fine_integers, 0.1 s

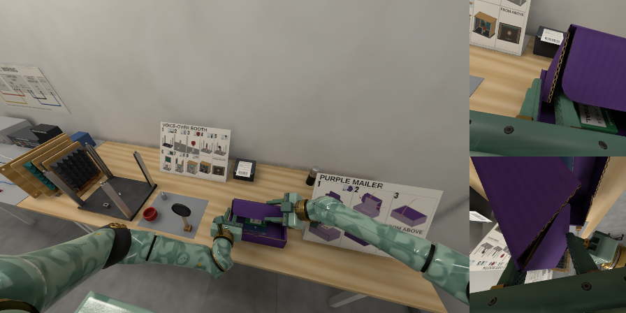R 464 -39 168, 20 75 -63, -95 0 -31, 51. L 461 107 112, 96 2 -29, 2 -100 0, 20. Base. Camera 109 18 733, 74 16 -66, 22 -98 0
46365,-3912,16812,-17385,15020,4735,5087,46108,10721,11246,-25118,-245,-18627,1959,0,0,0

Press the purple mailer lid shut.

46382,-4066,16585,-17407,15105,4705,4974,45992,10783,11237,-25221,-279,-18720,2959,5,-4,3
